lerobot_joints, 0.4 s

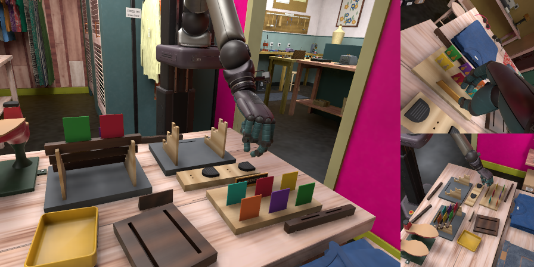R joints 28 58 14 88 28 -5 -58, 653 -171 107, 4 -15 -99, 100 2 3, 15, tips 15 32 124, 24 62 125, 6 62 126, -10 40 66, -21 39 60. Torso joints 811. Base. Camera 1051 -581 355, -78 51 -36, 52 85 6
{"j1.pos": 28.0, "j2.pos": 58.0, "j3.pos": 13.8, "j4.pos": 87.9, "j5.pos": 28.2, "j6.pos": -4.8, "j7.pos": -57.5, "grip.pos": 16, "thumb_x.pos": 15.1, "thumb_y.pos": 31.8, "thumb_z.pos": 124.4, "index_x.pos": 23.7, "index_y.pos": 62.2, "index_z.pos": 125.1, "middle_x.pos": 6.4, "middle_y.pos": 62.4, "middle_z.pos": 125.5, "ring_x.pos": -10.1, "ring_y.pos": 40.1, "ring_z.pos": 66.3, "little_x.pos": -21.5, "little_y.pos": 38.8, "little_z.pos": 59.7, "t1.pos": 811.0, "forward.pos": 0.0, "left.pos": 0.0, "turn_left.pos": 0.0}

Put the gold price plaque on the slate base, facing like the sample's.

{"j1.pos": 17.6, "j2.pos": 63.1, "j3.pos": 4.0, "j4.pos": 83.2, "j5.pos": 41.0, "j6.pos": -10.2, "j7.pos": -56.3, "grip.pos": 16, "thumb_x.pos": 15.2, "thumb_y.pos": 31.5, "thumb_z.pos": 124.5, "index_x.pos": 23.7, "index_y.pos": 62.4, "index_z.pos": 125.1, "middle_x.pos": 6.3, "middle_y.pos": 62.3, "middle_z.pos": 125.6, "ring_x.pos": -10.1, "ring_y.pos": 40.2, "ring_z.pos": 66.6, "little_x.pos": -21.1, "little_y.pos": 38.8, "little_z.pos": 60.2, "t1.pos": 810.5, "forward.pos": -0.1, "left.pos": 0.0, "turn_left.pos": 0.0}
